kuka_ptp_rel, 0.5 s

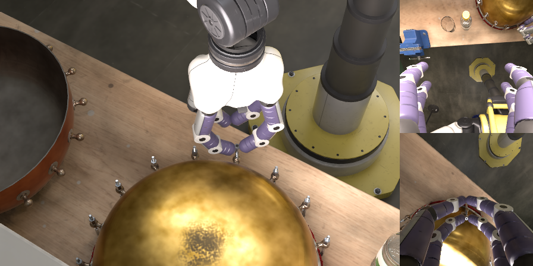R joints 114 13 -100 88 113 -86 -62, 661 4 122, 0 1 -100, -70 71 0, 0, tips 30 -12 234, 29 11 234, -29 16 235, -29 -16 235. L joints 153 47 -114 104 -45 104 -36, 492 353 399, 0 0 -100, 0 -100 0, 202, tips 29 117 235, 29 -117 235, -29 -117 235, -29 117 235. Torso joints 533. Camera 1131 300 1101, -38 -31 -87, -58 81 -3

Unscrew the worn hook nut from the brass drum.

R: PTP_REL {A1 -0.29, A2 -0.05, A3 0.44, A4 -0.53, A5 -0.27, A6 -0.90, A7 -5.22}
